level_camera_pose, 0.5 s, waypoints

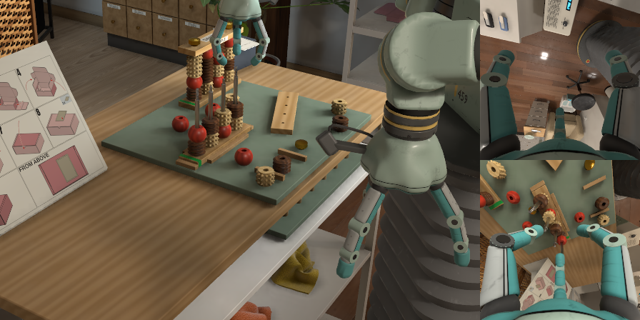R 16 590 1558, 0 100 0, 7 0 -100, 60, tips 0 -38 147, 33 19 147, -33 19 147. L 199 516 759, 0 100 0, -19 0 98, 142, tips 0 82 147, 71 -41 147, -71 -41 147. Base. Camera 826, 2 48 88, 100 -3 0
R504647639500600500507500400060t500500500i500500500m500500500 L550629440500600500481500598142t500500500i500500500m500500500 B500500500

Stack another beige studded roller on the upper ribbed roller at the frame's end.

R545664671500600499502499400061
